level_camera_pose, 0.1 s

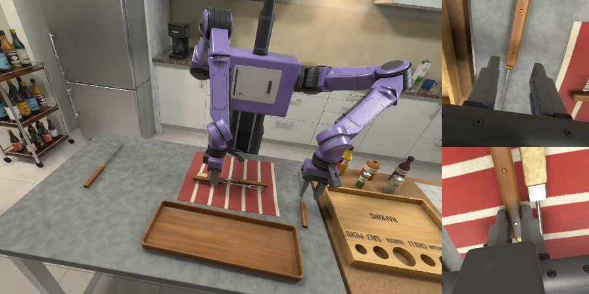R 29 555 594, 1 100 0, 13 0 99, 17. L 346 501 500, 0 100 0, -98 0 22, 38. Base. Camera 584, 5 56 82, 100 -10 0
R507639398501600500513500599017 L587625375500600500402500522038 B500500500

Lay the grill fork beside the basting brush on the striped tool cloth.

R507641399500600500513500599000
